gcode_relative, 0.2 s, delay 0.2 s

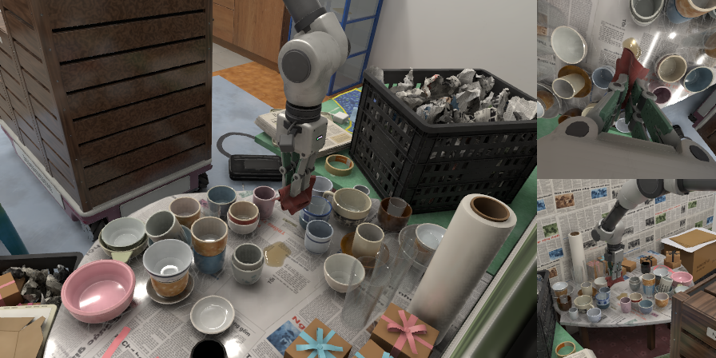R 997 -32 161, 7 1 -100, -100 -6 -7, 8. Camera 1368 -548 630, -53 61 -59, 71 70 9

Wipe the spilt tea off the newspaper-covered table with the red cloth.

G91 G1 X8.4 Y-9.0 Z-26.9 A-0.1 B-3.0 C0.4 S5.2
